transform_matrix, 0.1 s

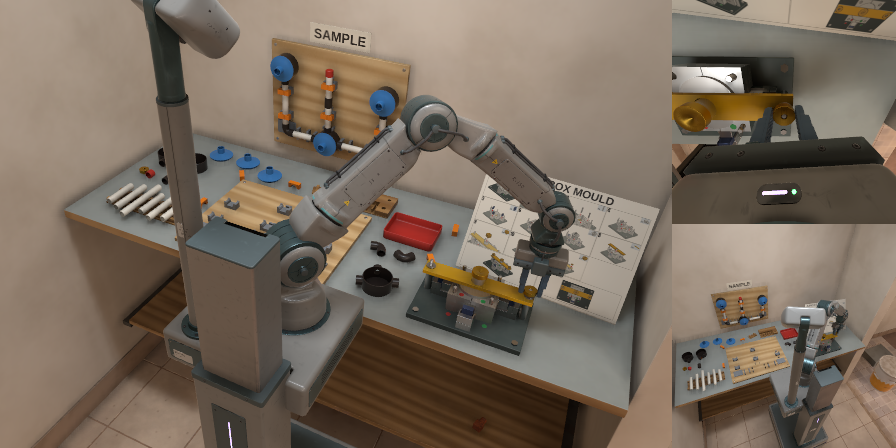R 370 -469 960, 0 0 -100, 11 -99 0, 31. Base. Camera -770 -467 1868, 74 33 -58, 43 -90 4
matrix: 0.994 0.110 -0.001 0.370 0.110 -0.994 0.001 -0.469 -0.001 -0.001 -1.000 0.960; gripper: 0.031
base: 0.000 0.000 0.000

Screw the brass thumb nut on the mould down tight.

matrix: 0.926 -0.377 -0.007 0.369 -0.377 -0.926 -0.004 -0.469 -0.005 0.006 -1.000 0.959; gripper: 0.000
